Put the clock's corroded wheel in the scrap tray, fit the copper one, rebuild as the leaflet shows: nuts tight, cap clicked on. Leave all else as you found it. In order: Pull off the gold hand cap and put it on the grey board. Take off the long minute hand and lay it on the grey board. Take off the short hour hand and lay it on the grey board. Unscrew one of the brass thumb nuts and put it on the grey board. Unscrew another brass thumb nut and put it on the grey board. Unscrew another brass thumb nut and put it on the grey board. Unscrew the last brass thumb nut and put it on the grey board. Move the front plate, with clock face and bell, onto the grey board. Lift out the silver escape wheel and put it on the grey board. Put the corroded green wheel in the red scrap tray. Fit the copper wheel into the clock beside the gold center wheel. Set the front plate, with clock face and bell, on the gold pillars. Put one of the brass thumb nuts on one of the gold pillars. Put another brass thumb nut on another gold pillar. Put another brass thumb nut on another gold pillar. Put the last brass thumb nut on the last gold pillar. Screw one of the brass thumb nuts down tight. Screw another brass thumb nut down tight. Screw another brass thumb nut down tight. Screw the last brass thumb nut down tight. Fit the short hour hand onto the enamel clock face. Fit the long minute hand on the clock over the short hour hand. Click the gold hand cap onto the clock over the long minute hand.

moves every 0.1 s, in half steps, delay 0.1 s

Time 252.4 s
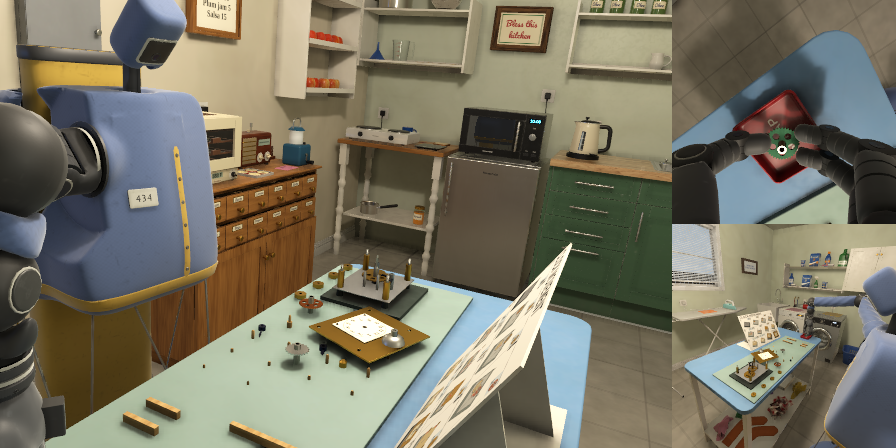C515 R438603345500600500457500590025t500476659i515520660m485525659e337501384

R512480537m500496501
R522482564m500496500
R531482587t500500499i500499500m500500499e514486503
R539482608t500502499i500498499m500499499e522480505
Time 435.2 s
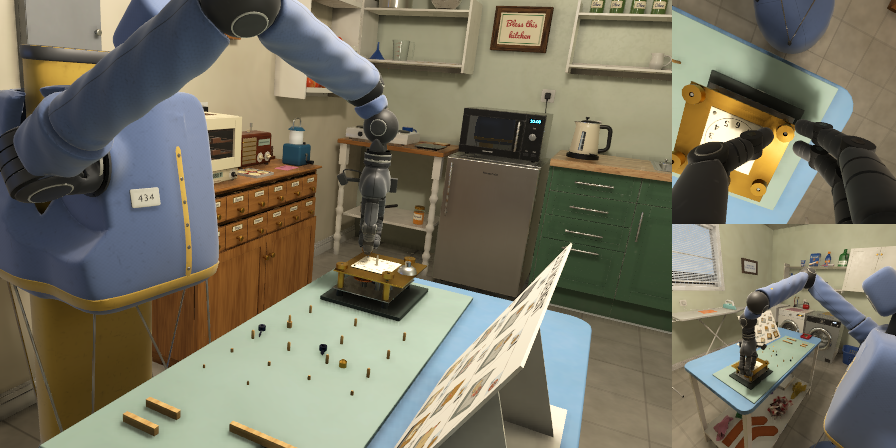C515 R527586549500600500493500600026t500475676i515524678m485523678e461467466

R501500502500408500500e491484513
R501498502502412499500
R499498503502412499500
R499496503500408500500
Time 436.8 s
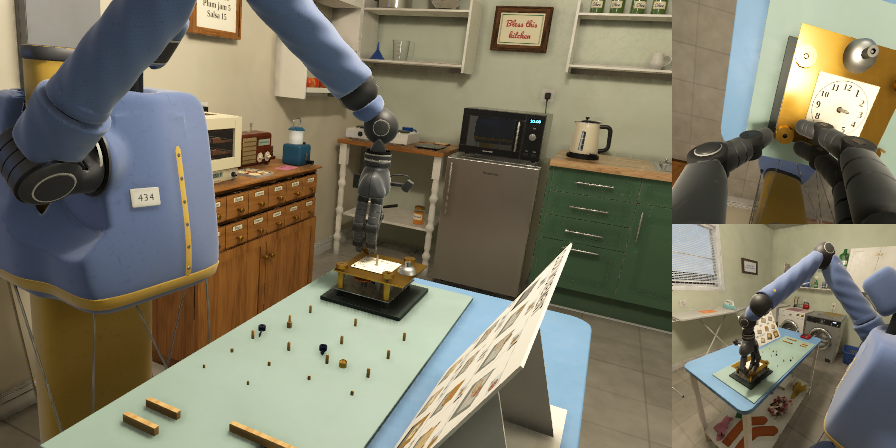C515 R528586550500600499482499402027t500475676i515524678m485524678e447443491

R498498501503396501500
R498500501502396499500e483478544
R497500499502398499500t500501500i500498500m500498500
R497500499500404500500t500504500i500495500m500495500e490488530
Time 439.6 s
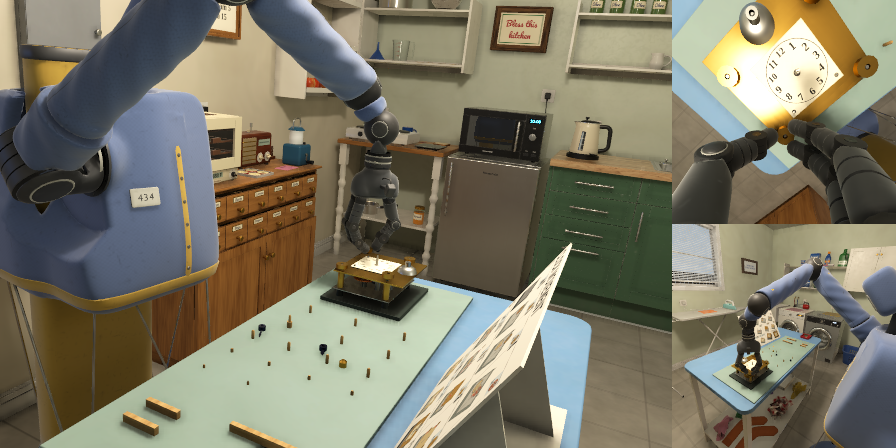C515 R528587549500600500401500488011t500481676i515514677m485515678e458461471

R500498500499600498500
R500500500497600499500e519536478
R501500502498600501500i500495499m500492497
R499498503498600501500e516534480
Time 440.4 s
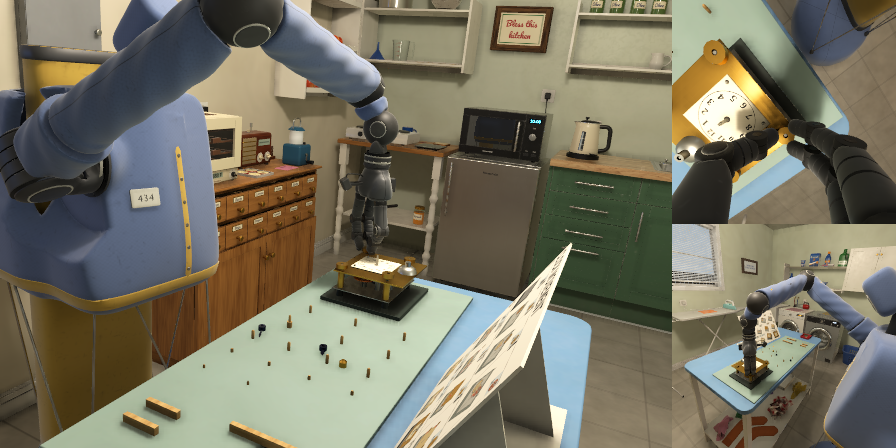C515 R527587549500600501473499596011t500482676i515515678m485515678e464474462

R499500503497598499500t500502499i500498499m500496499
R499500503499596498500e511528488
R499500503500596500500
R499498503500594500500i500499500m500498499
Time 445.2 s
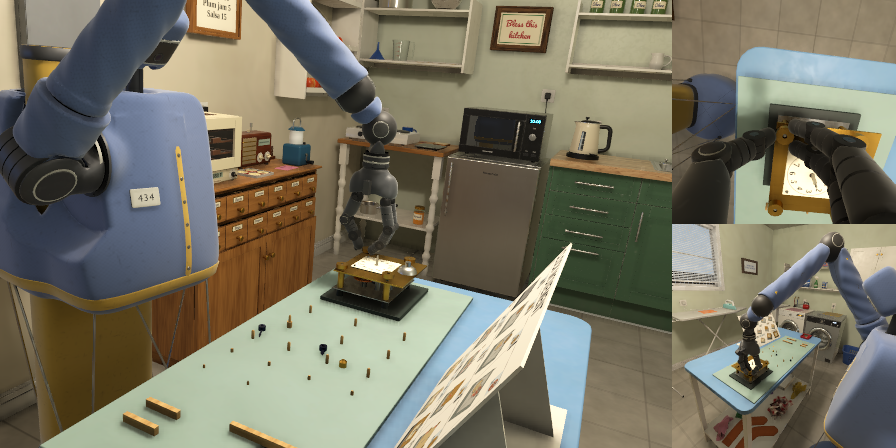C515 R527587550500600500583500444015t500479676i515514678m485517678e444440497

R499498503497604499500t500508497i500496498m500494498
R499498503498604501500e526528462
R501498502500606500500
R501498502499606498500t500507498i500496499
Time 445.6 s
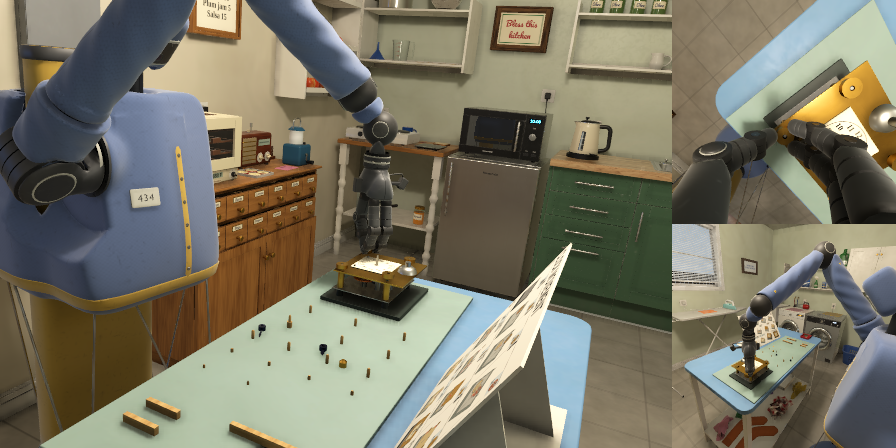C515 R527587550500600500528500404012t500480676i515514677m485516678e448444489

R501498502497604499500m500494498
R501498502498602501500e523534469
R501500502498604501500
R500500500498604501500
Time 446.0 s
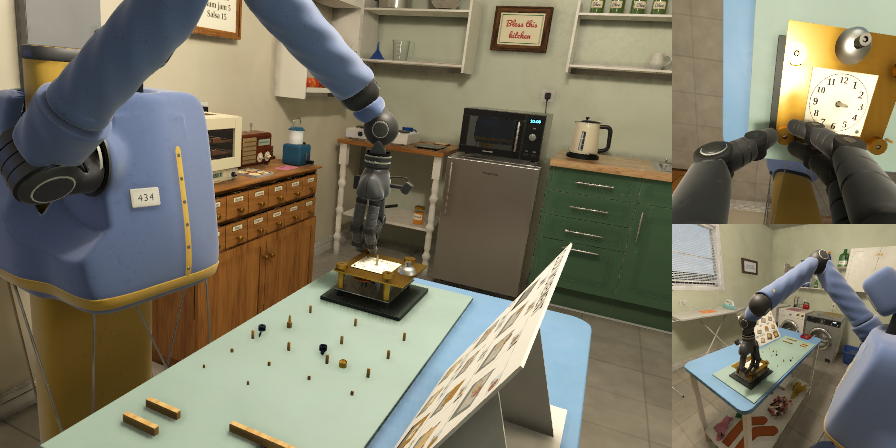C515 R528587550500600500444500417011t500481676i515513677m485516678e454453479

R501498502499600498500
R501500502499600498500e521532473
R498500501498598501500t500504498i500497499m500494498
R499500503498600501500t500502499i500499500m500495499
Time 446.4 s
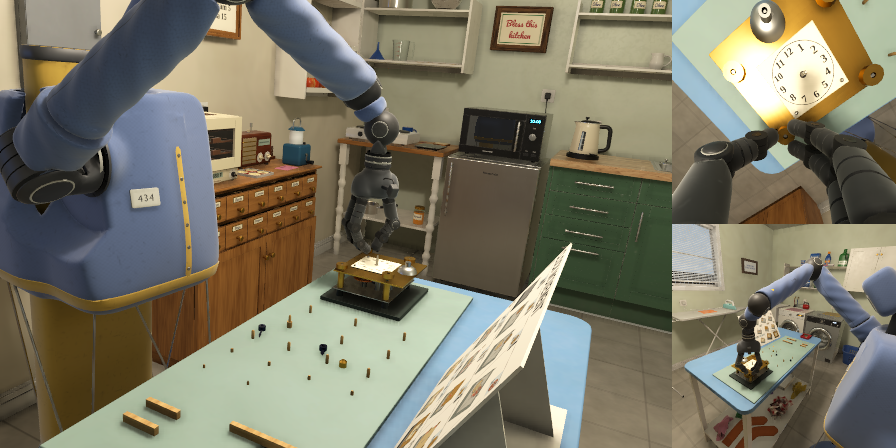C515 R528587549500600500402500479011t500482676i515513677m485516678e458460472

R501500502498600501500
R500500500499600498500e518534477
R499500503499600498500
R499500503498598501500i500497499m500495498
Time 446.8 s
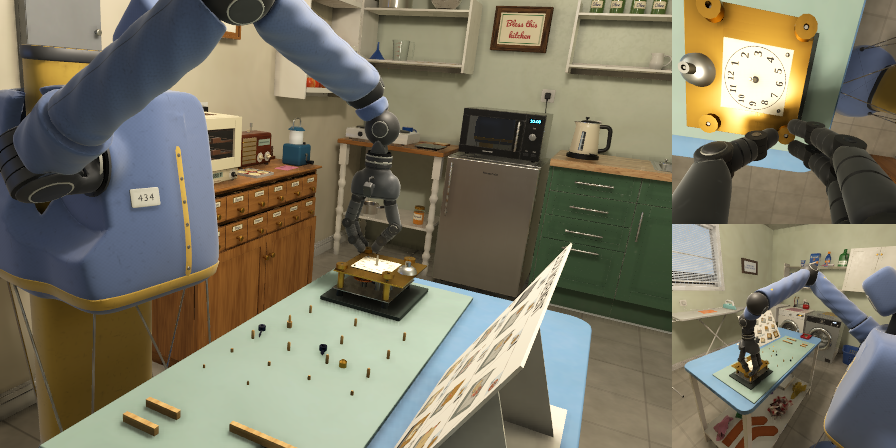C515 R528587549500600501414500552011t500482676i515514678m485517678e462467466

R501500502498600501500e517536482
R499500503499600498500i500498499
R499500503499598498500
R501500502500598500500i500497499e515532486
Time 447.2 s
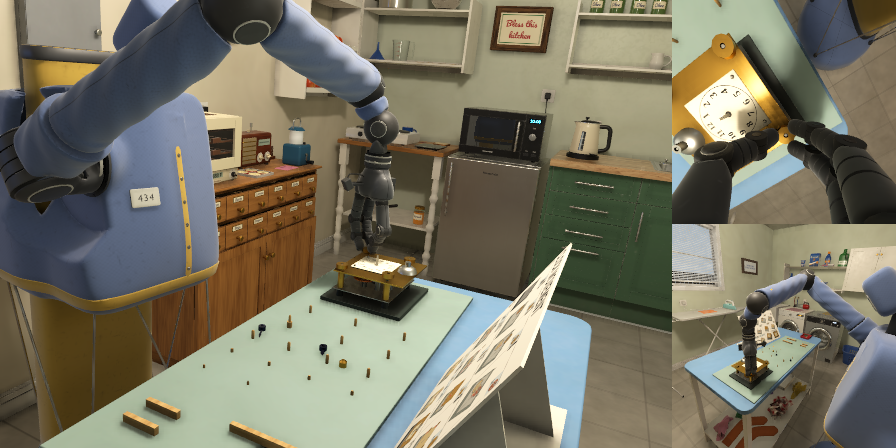C515 R527587549500600501473499596010t500482675i515514677m485515678e465475461

R499500503498598501500
R499500503498598501500
R499500503499594498500e514530489
R499500503499596498500
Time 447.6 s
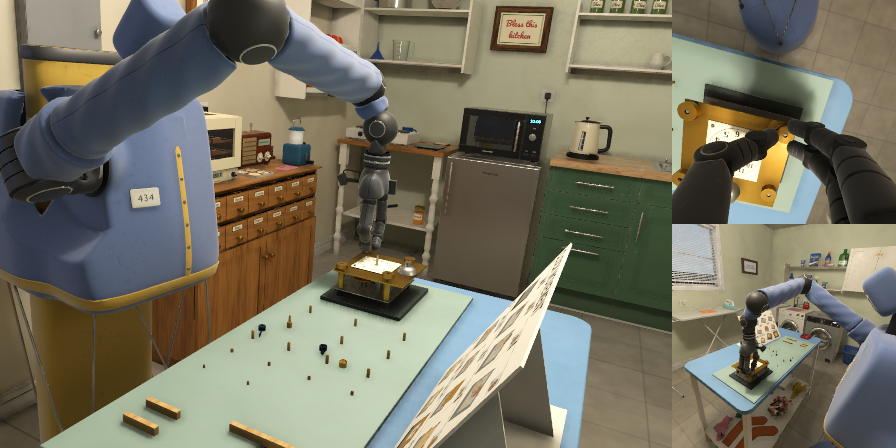C515 R527587549500600501536500593010t500482675i515513677m485515677e467480459

R499500503500594500500i500499500m500499500
R499500503500590500500t500501500i500501500m500501500e506512498
R499500503497584499500t500499500i500502500m500502500e495482510
R499498503497550499500t500497500i500503500m500504500
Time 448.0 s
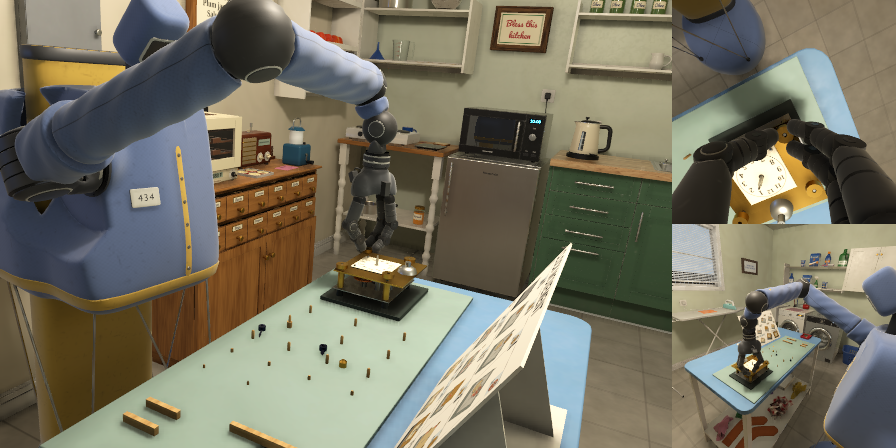C515 R527587549500600501591500541010t500481676i515513677m485514677e469483458

R501496502500506500500t500496500i500505500m500505500e502506496
R501496502500460500500t500494500i500509500m500507500
R500496500500424500500i500508501m500506501
R499494503500406500500t500498501
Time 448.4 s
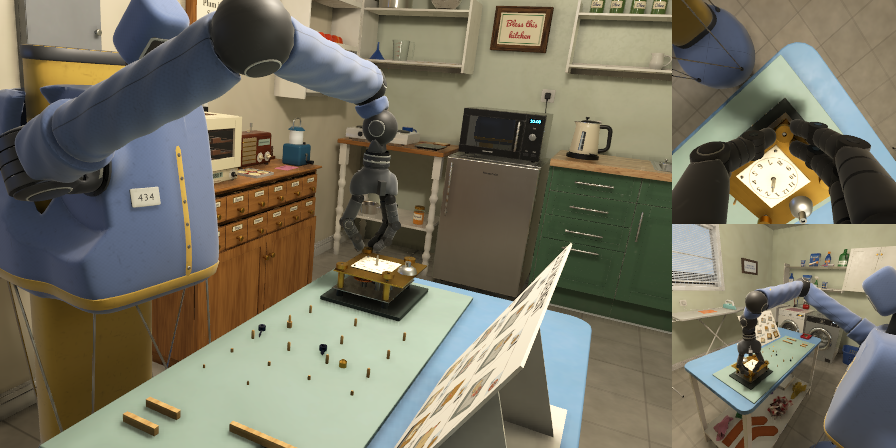C515 R527587549500600500592500539019t500477676i515518677m485519677e469483458

R499496503500402500500e486474509
R501498502500402500500m500501500
R500498500500402500500i500501500m500501500e486472511
R501498502501402502500t500499500
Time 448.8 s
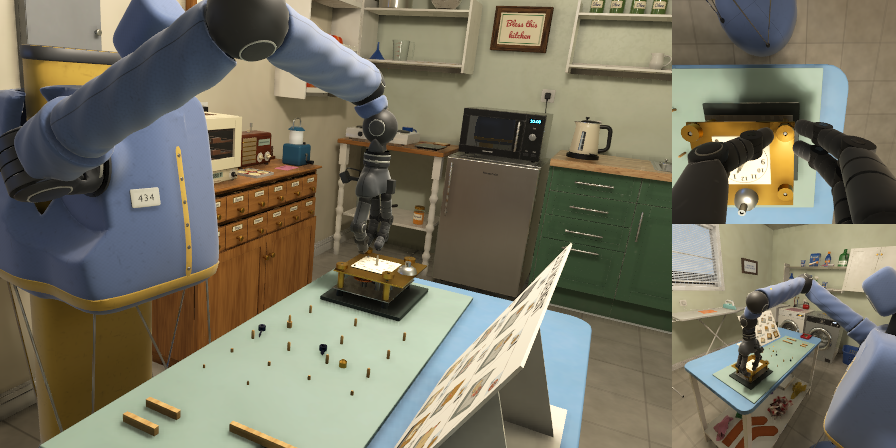C515 R527586549500600500543500590026t500475677i515523678m485523678e466477461

R501498502501400502500e486470516
R501498502500400500500
R499496503500402500500
R499498503500400500500e486470518
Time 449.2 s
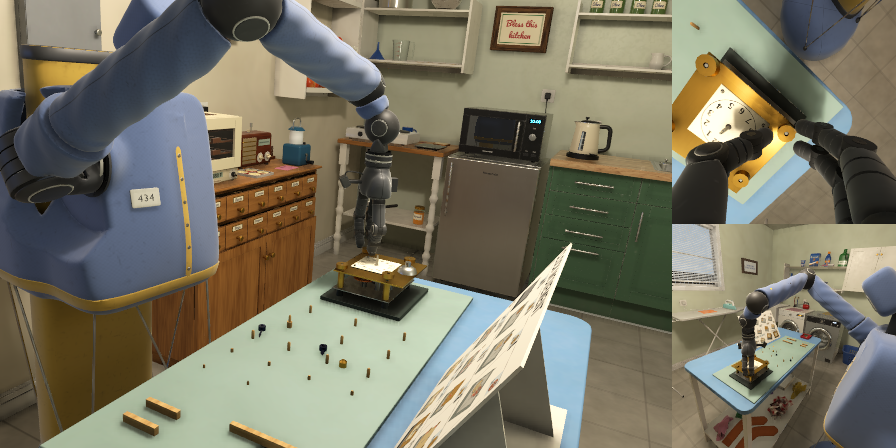C515 R528586549500600500470500596027t500474677i515524678m485524678e463470464

R500498504502400499500
R499498503502402499500e485468521
R499498503500402500500
R499498503500400500500
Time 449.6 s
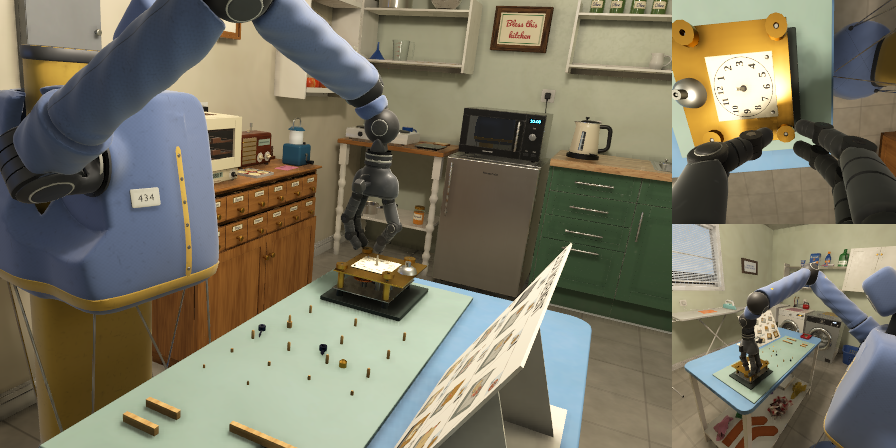C515 R528586549500600500413500550027t500474677i515524678m485524678e459463469

R498500504501400502500e484470527
R499498503501398502500
R498498504500398500500
R498498504502396499500e480468532
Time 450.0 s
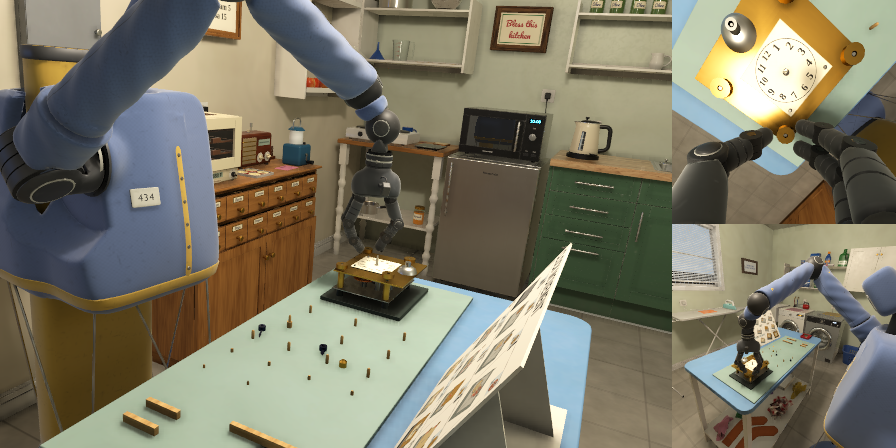C515 R528586549499600500405499468027t500474677i515524678m485524678e455454478

R498498501502396499500
R498498501502398499500
R497498502501396502500e480470536
R498498504501396502500
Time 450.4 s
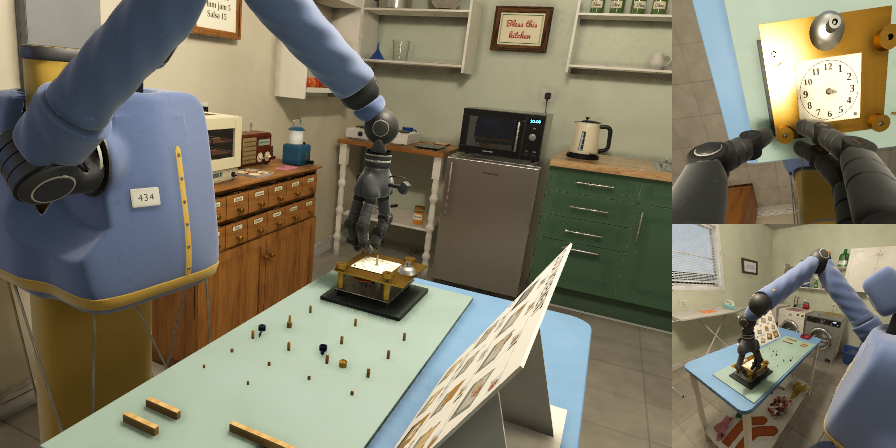C515 R528586550500600500456500410027t500474677i515524678m485524678e450447486

R498498504502396499500
R498498501502396499500e478474540
R497498499502396499500
R496498500501398502500
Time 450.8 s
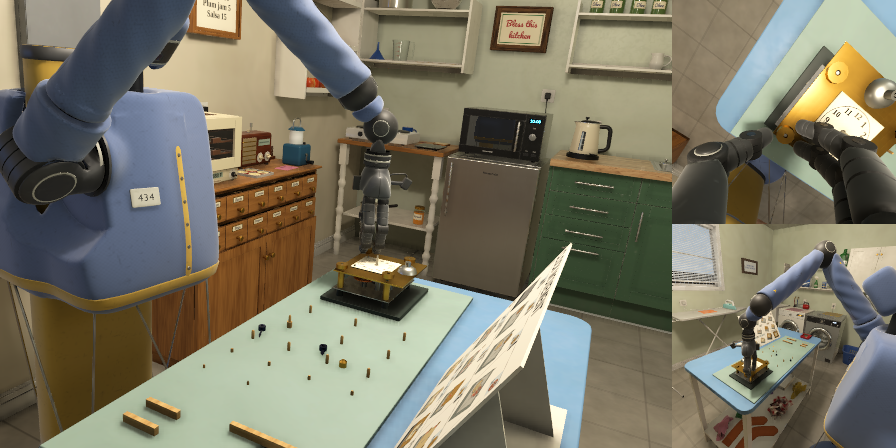C515 R527586550500600499523499403027t500474677i515524678m485524678e446442493

R497500499501396502500t500503500i500498500m500497500e483478544
R500502500502404499500t500505500i500495500m500495500
R498502501502412499500t500505500m500495500
R498502501500426500500t500505500i500495500m500495500e501502502
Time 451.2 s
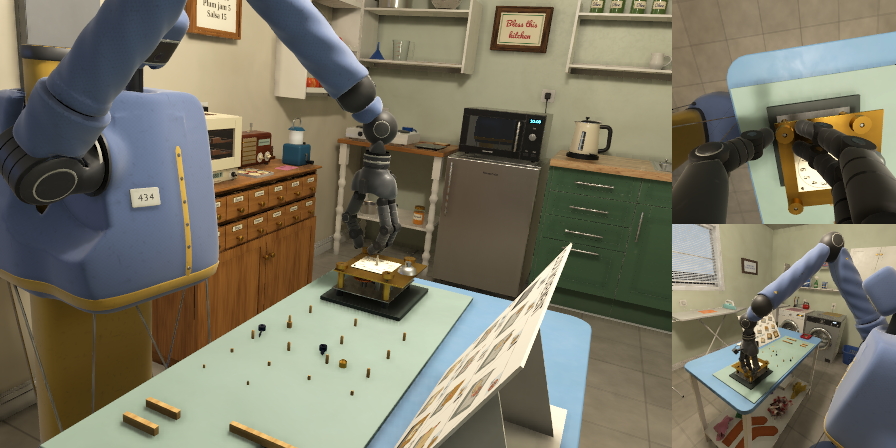C515 R527587550500600500584500445023t500476677i515522678m485522678e442437503

R498500501500460500500t500505500i500495500m500495500
R500498500500488500500t500499500i500495500m500495500
Rt500499500i500495500m500495500
R498500501500500500500i500495500m500499500
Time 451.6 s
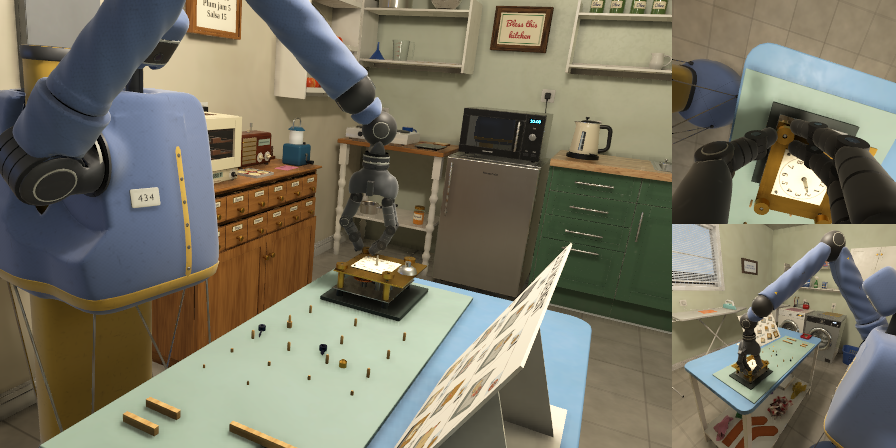C515 R527587550500600500597500477015t500480677i515517678m485516678e441437503

R498500501t500503499i500499499m500499499
Rt500506498i500498499m500497498
R498498501500514500500t500508497i500496498m500494498
R499498503500552500500
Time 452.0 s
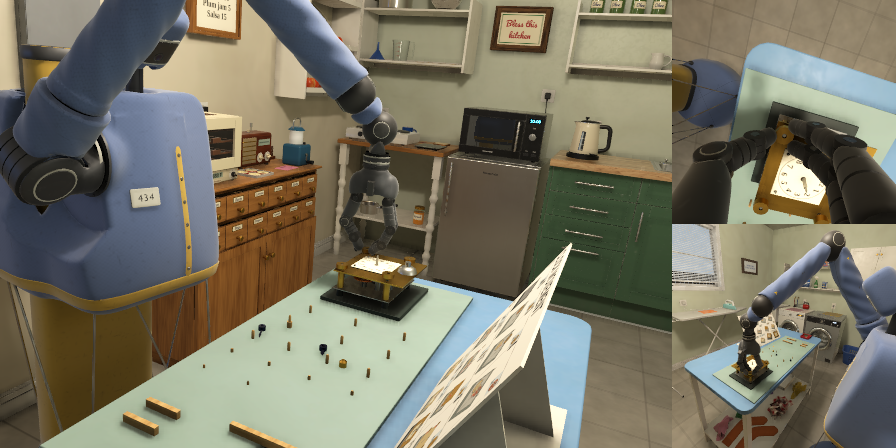C515 R527587549500600500597500477014t500479677i515515678m485515678e442437503

R499498503500588500500t500506498m500496498
R499498503499602498500m500496498
R499498503497606499500t500507498i500495498m500495498
R502498503498606501500
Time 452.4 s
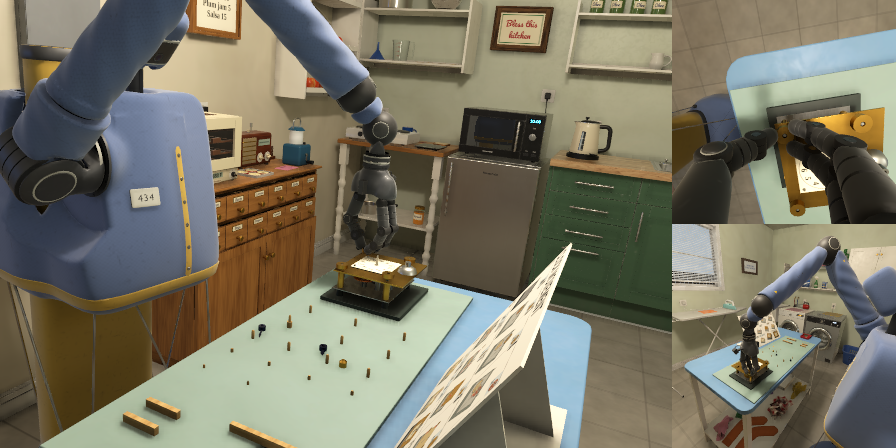C515 R527587550501600500563500423012t500480676i515514678m485514677e446442492

R502500503500606500500m500495499
R501500502499604498500t500506498e524530463
R501500502497604499500t500504499i500498499m500496499
R501500502498604501500
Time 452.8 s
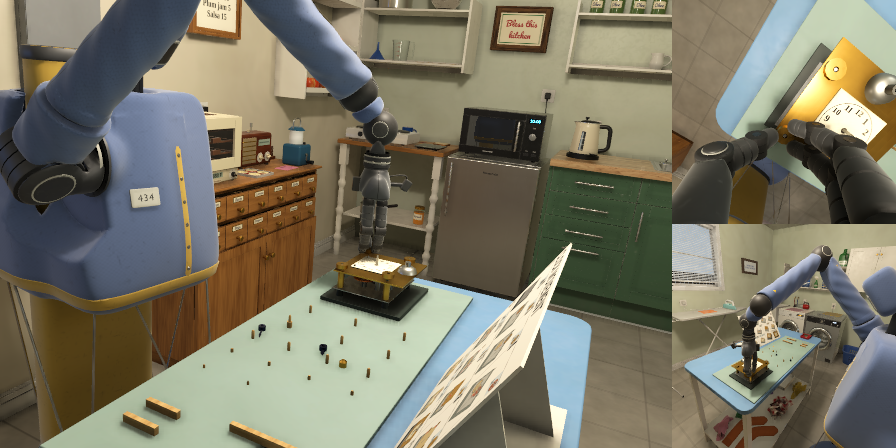C515 R527587550500600500489500401010t500481676i515513677m485514678e451448483

R501500502498604501500
R501500502497602499500e523534469
R501500502497600499500
R501500502499600498500
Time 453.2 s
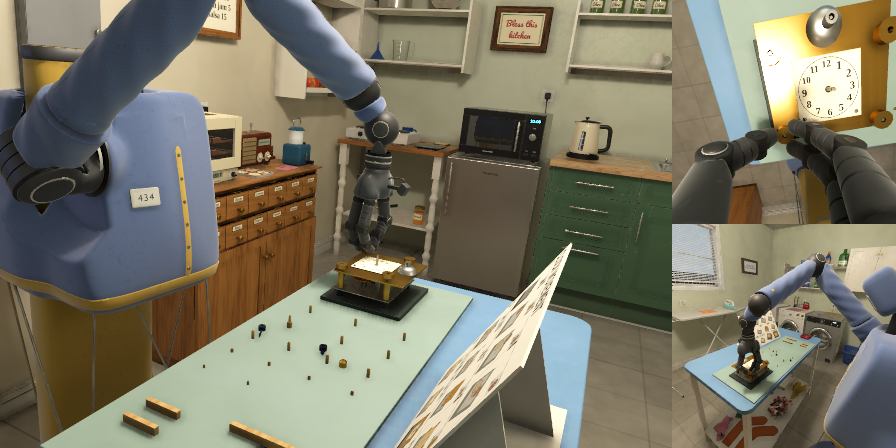C515 R528587550499600500429500430011t500481677i515514677m485514678e455454477

R502500499500602500500e520536471
R500500500498600501500
R500500500497598499500t500503499
R500500500497600499500
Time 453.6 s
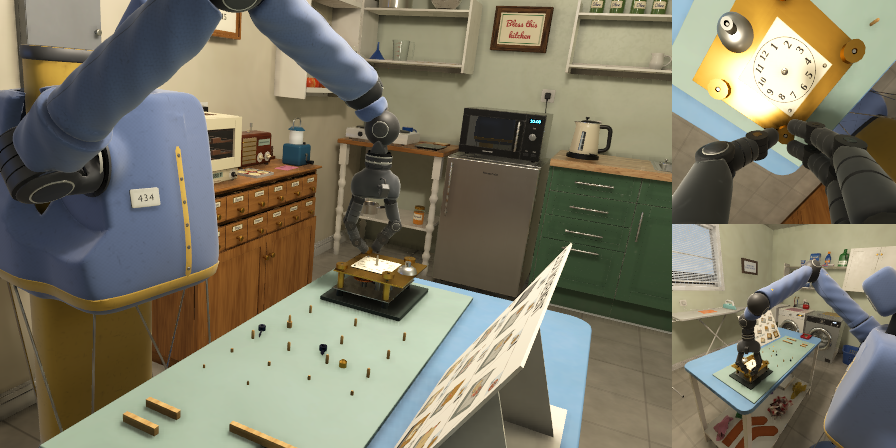C515 R528587549499600500400499507010t500482676i515514677m485515678e460463469

R500500500500600500500e518536477
R500500500500600500500m500495498
R498500501497600499500
R499502503497598499500i500497500m500494498
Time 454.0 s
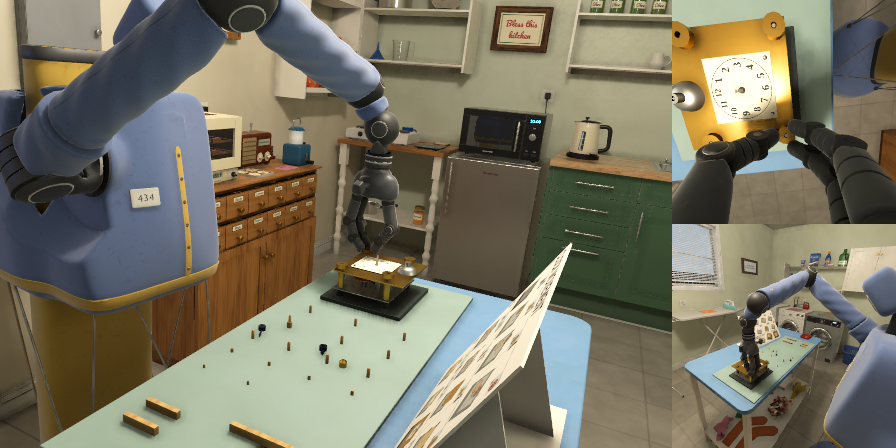C515 R528587549500600501432499573009t500483676i515514677m485515678e463471464

R499500503498600501500e516532485
R498500501500600500500
R499502503499600498500t500503499
R499502503497598499500e515532490
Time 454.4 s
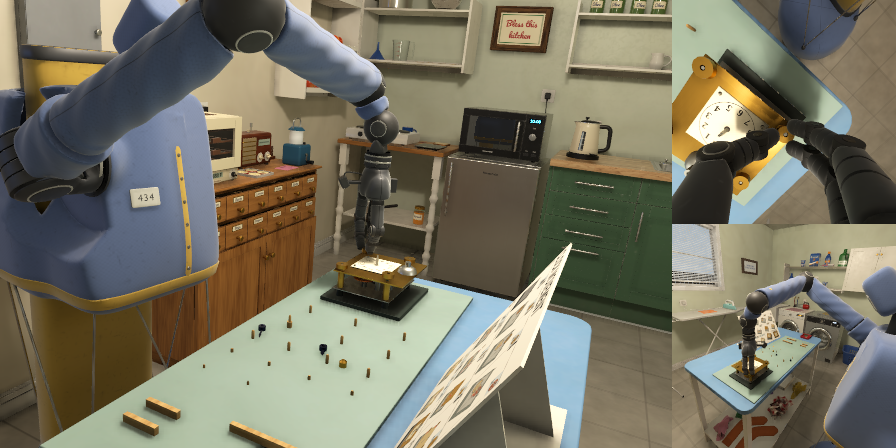C515 R527587549500600501491499600008t500483676i515513678m485513677e465476461

R499502503498596501500
R499502503500596500500
R501502502499596498500e512526493
R501502502497592499500e507510500
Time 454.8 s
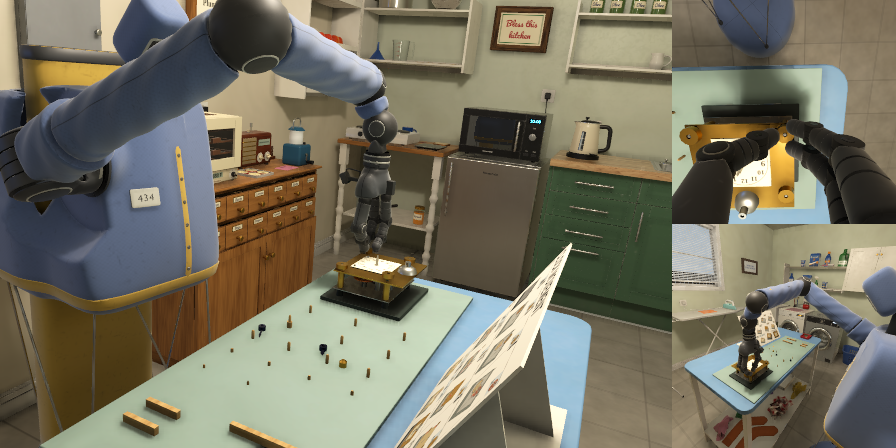C515 R527587549500600501560499580007t500483676i515512677m485513677e468483458

R501502502498590501500t500504498i500498499e498488508
R501502502500572500500
R502502499499538498500
R501502497
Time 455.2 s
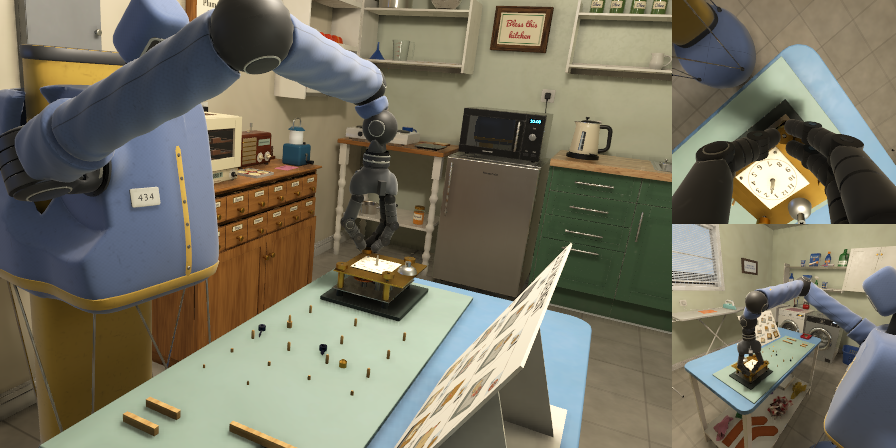C515 R527587550500600501596500527005t500485675i515509676m485513677e469483458

Rt500504499m500495499
Ri500499500m500494498
R501500497500498500500t500503499i500501500m500495498e495490503
R501500497500492500500t500498501i500506501m500501500e491478508
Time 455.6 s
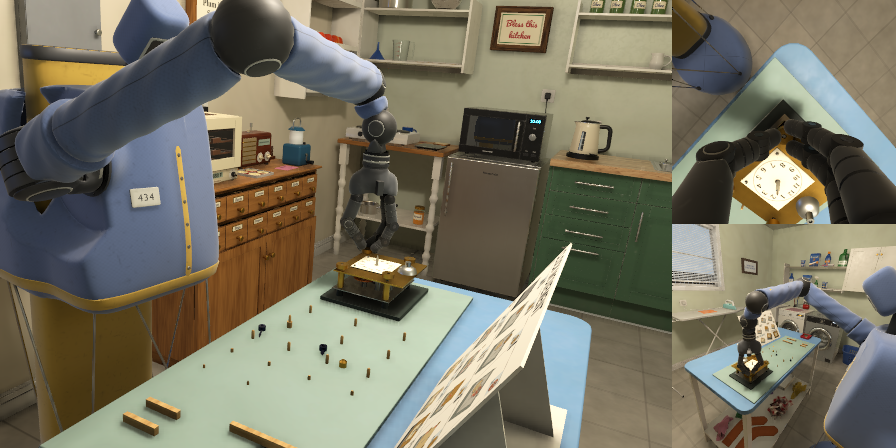C515 R527587550500600501597500525004t500485675i515509676m485513678e468482459

R501498497497474499500t500492501i500512501m500508500e482460516
R501496497499446498500t500489502i500514502m500510501e478454518
R502496496499426498500t500489502i500515502m500511501
R500496500500412500500t500494501i500507501m500506500e485470514
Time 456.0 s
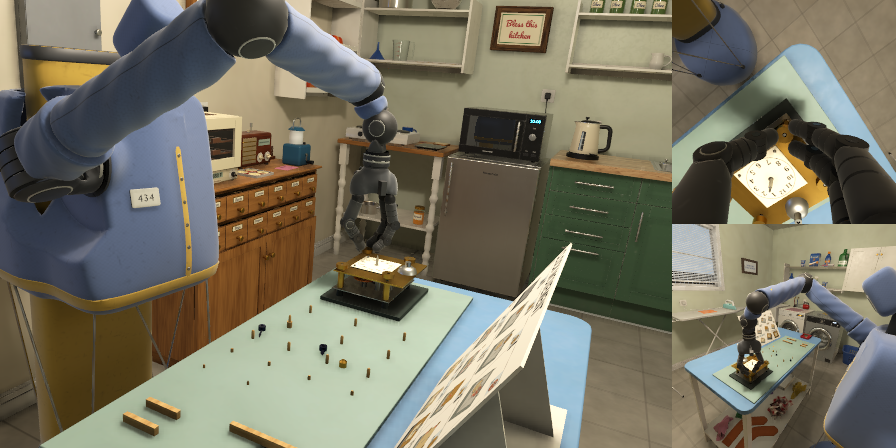C515 R527587549500600500586500551021t500477676i515520678m485521678e464474462

R499498503500404500500t500498500m500502500
R499496503500402500500t500501500e486470516
R501500502500400500500t500501500i500499500
R501502502500400500500t500505500i500495500m500495500e486470518
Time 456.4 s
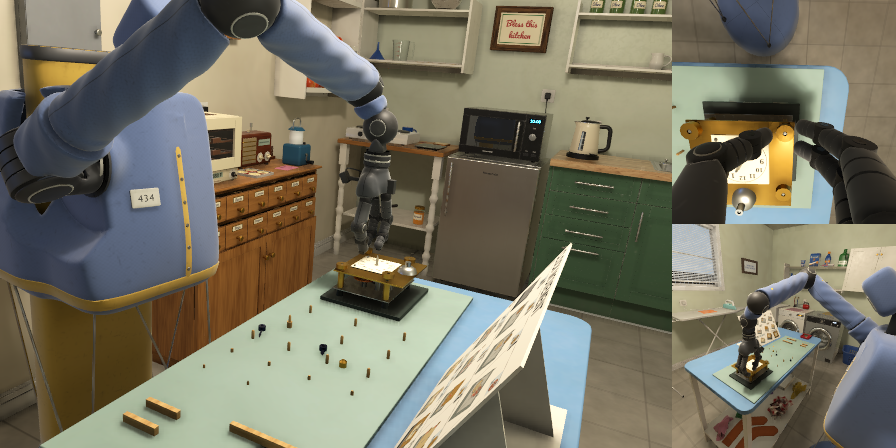C515 R527586549500600500531500595028t500474677i515525678m485524678e461467466

R498504501501402502500t500505500
R499500503500420500500t500505500i500495500m500495500e487476517
R501500502500492500500t500505500i500495500m500495500
R498498501500562500500t500505500i500495500m500495500e512522481
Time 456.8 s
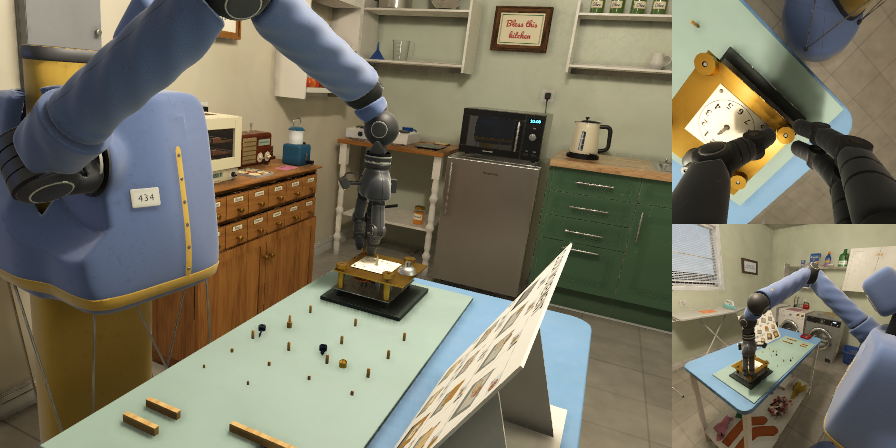C515 R528587549500600500471500596018t500479677i515520678m485519678e459463469

R498500501500594500500t500505500i500495500m500495500
R497500502499600498500t500499500i500499500m500495500e517536475
R498500504499600498500t500503499i500498499m500498499
R498500504500598500500t500507497i500497498m500497498e517534482
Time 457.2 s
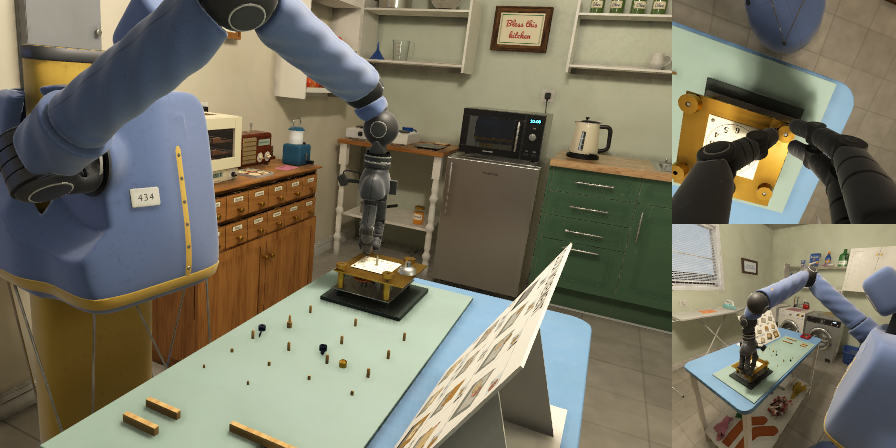C515 R527587549500600501529499596012t500481677i515516678m485516678e462468465

R499500503500600500500i500496499
R499500506498600501500
R500502504498594501500i500498500m500499500e516532492
R501502502499560498500i500498499m500498499
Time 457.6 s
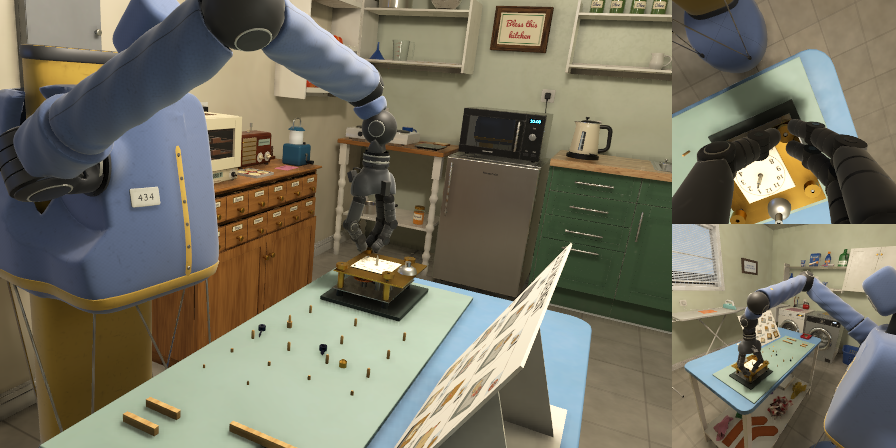C515 R527587549500600501587500550006t500485675i515513677m485514677e465475461

R502502499499522498500t500503499m500497499
hold
Rt500504499i500498499m500497499
Rt500505499
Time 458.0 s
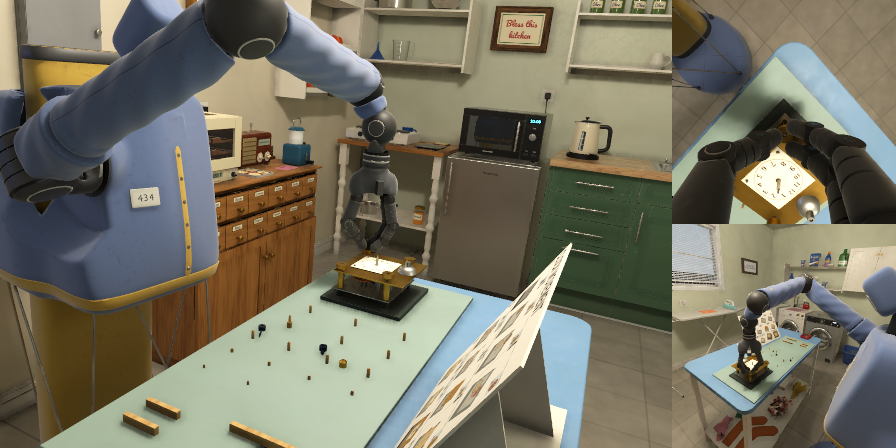C515 R527587549500600500597500525003t500487675i515512677m485512676e466477461

Rt500501500i500501500m500501500
Rt500493501i500507501m500507501
Rt500487502i500512502m500512502
Rt500486502i500512502m500512502
Rt500488502i500508501m500508501
Rt500495500i500504500
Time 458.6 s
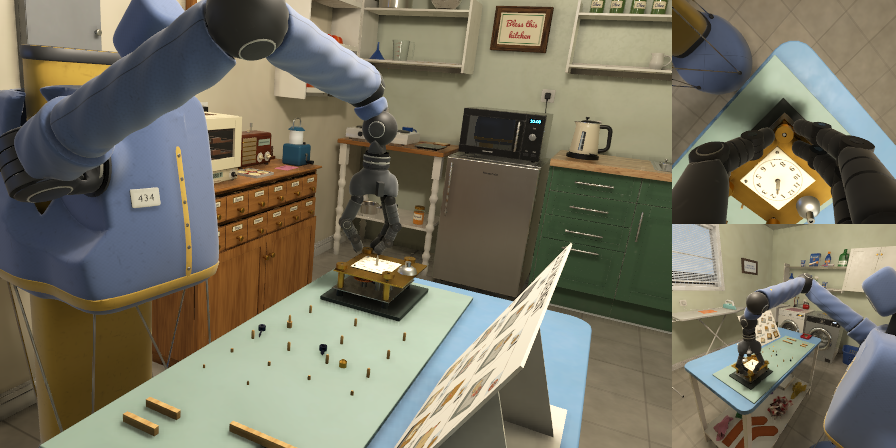C515 R527587549500600500597500525029t500473677i515524678m485524678e466477461

Rt500499500
R499496503t500502500
R499486503e491480508
R498474501t500501500e477456517
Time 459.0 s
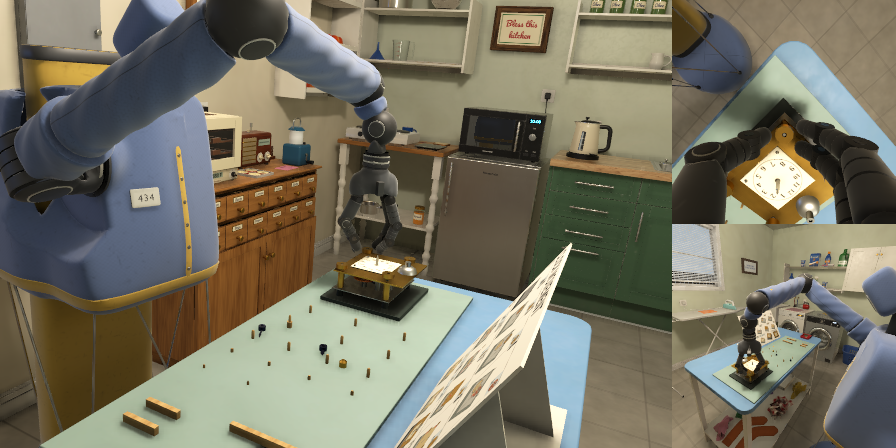C515 R527586549500600500597500525031t500473677i515525678m485526678e465475461

R499470498500490500500e475456513
R500474493500474500500
R503482486500450500500
R504484481500426500500e479474501
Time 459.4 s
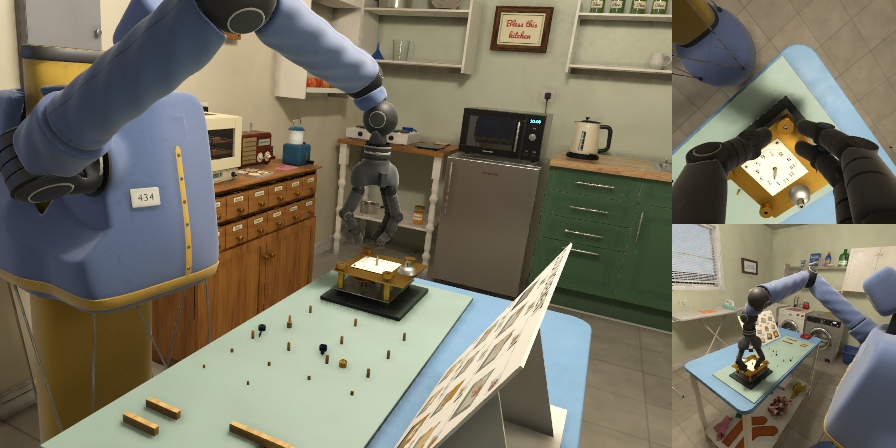C515 R527581547501600500589499545030t500473677i515526678m485526678e460467463

R503488479501412502500e474468504
R503490479500408500500e475466506
R504492481500410500500e485484498
R505492482500416500500
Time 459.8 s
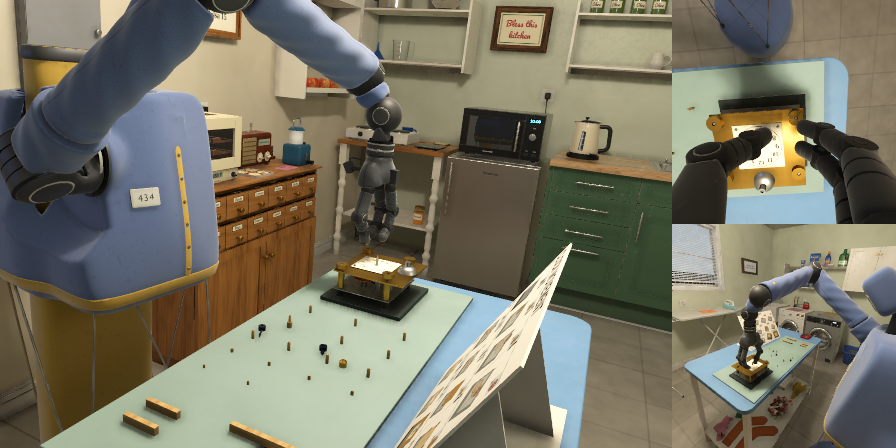C515 R528579543500600500550499587030t500473677i515526678m485526678e456462464

R506496480500416500500
R505494478500410500500
R503494479500406500500e478470514
R503494479500402500500e476466518
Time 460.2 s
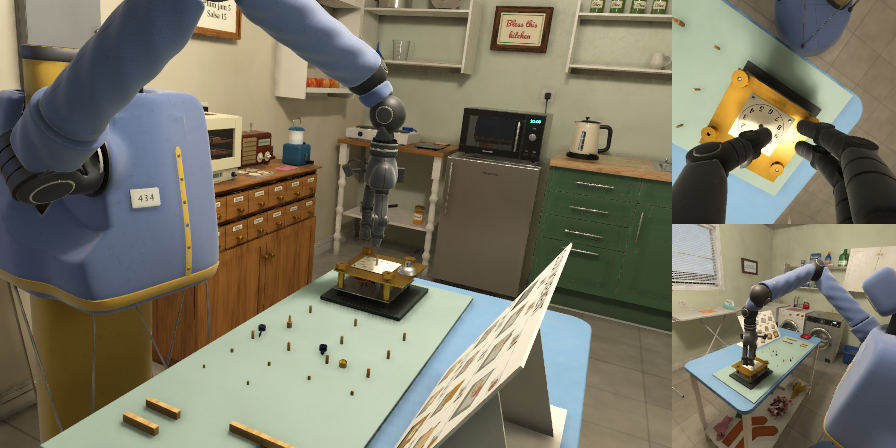C515 R530578537500600501477499597030t500473677i515526678m485526678e451456465

R504494476500402500500e478468518
R504496476500404500500e480472517
R505498478500404500500e479472520
R505498478500404500500e482474523
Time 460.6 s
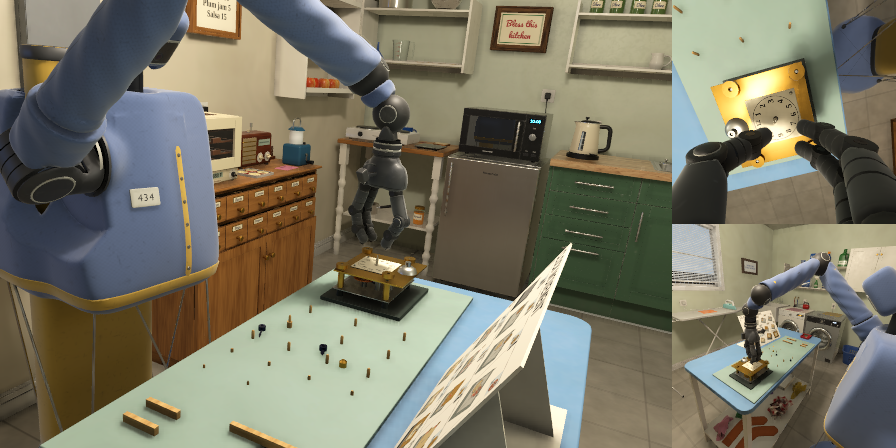C515 R531578532500600500423500564030t500473677i515526678m485526678e447450468

R505498478500402500500e480474524
R505498478502404499500e481474526
R503498479503404501500e482474528
R504496476500404500500
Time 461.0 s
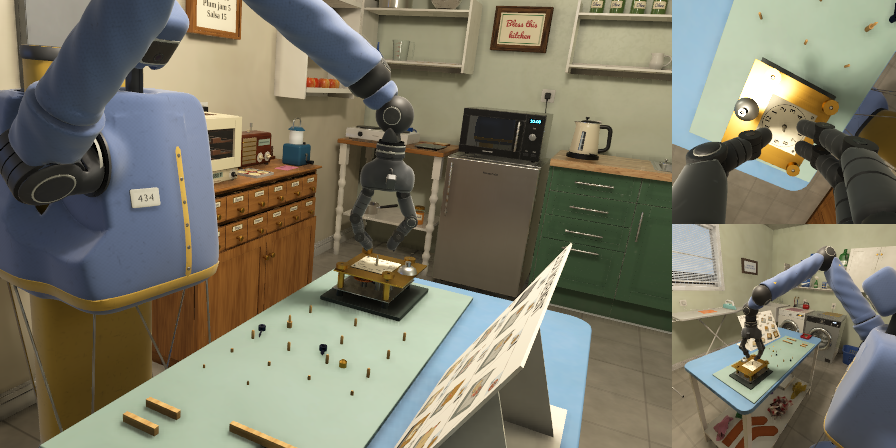C515 R532578527499600500400499497030t500473677i515526678m485526678e442444474

R505498478500404500500
R505500478502404499500
R505500478502404499500e487480532
R504500476500404500500e487480539
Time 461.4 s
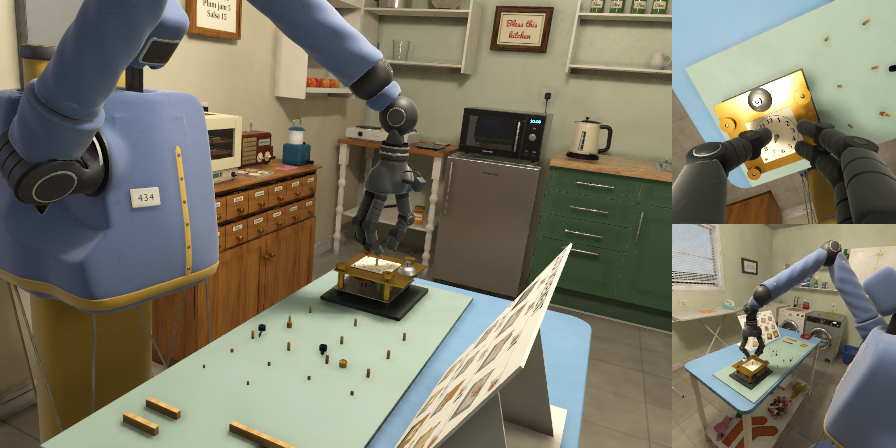C515 R533578521499600500434500425030t500473677i515526678m485526678e437437483

R505498478500404500500e490484540
R505500478502404499500e492486536
R505500478502404499500
R502502477502404499500
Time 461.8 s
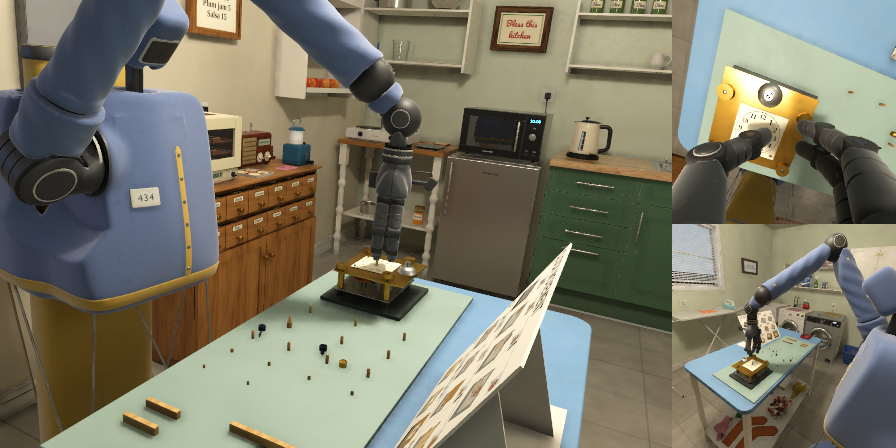C515 R534578515500600500501500400030t500473677i515526678m485526678e435434492

R503502479500406500500
R505502478500410500500e501496539
R504504481502426499500e505500523
R502506485502450499500e508506490
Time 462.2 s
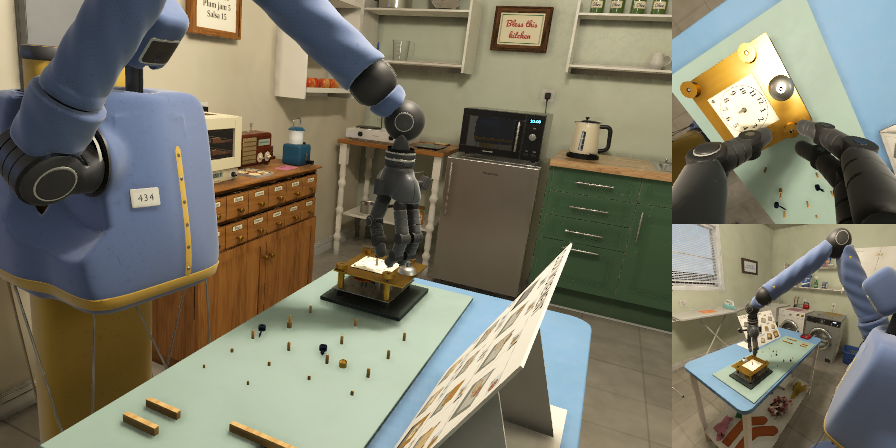C515 R535579510500600500562500421030t500473677i515526678m485526678e434432499

R503504489500472500500e509510477
R501502494
hold
hold
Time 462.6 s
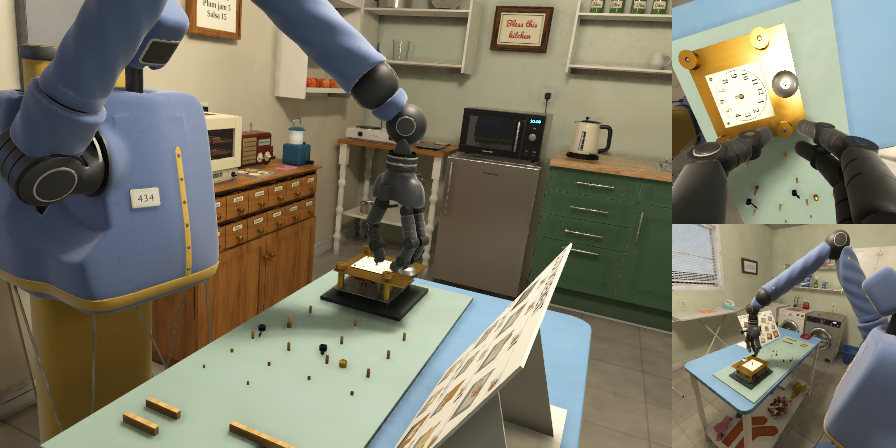C515 R536580508500600500571500430030t500473677i515526678m485526678e435433496

hold
hold
R499498503
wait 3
R498506501e509508487
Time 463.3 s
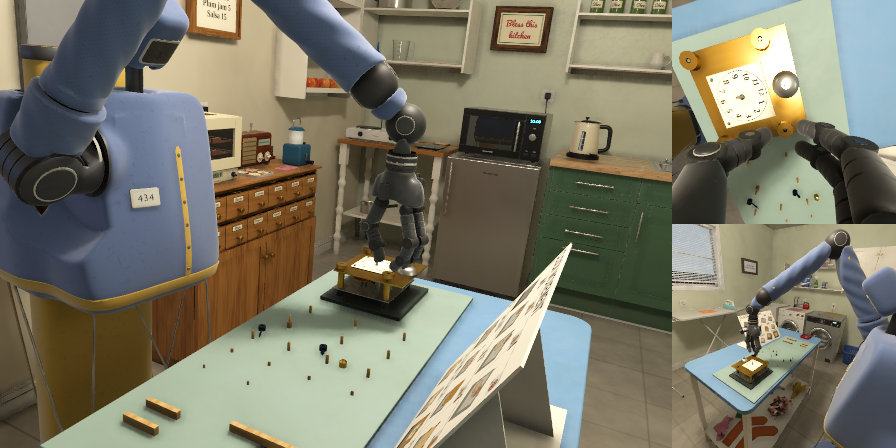C515 R536580509500600500571500429030t500473677i515526678m485526678e435433496

R496516500e513512475
R496522500e518516472
R498522501e519518474
R500520504e517518475
